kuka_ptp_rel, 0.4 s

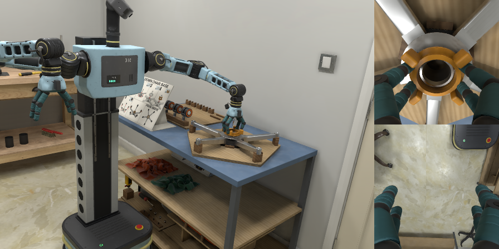R joints 56 104 -41 125 106 -98 -64, 323 -400 1060, 0 0 -100, 0 100 0, 112, tips 19 -66 131, 19 66 131, -19 66 131, -19 -66 131. L joints 19 80 -29 86 -99 79 73, 412 525 850, 0 -1 -100, 30 95 -1, 61, tips 20 38 131, 19 -39 131, -19 -40 131, -19 40 131. Torso joints 695. Base. Camera 1395 -821 1398, -67 68 -31, 69 72 7

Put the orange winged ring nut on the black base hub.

R: PTP_REL {A1 0.05, A2 0.16, A3 -0.07, A4 0.06, A5 0.07, A6 0.09, A7 -0.08}
L: PTP_REL {A1 1.22, A2 -0.09, A3 -1.25, A4 -0.01, A5 -0.22, A6 0.23, A7 -47.46}
L: GRIP(45.8)
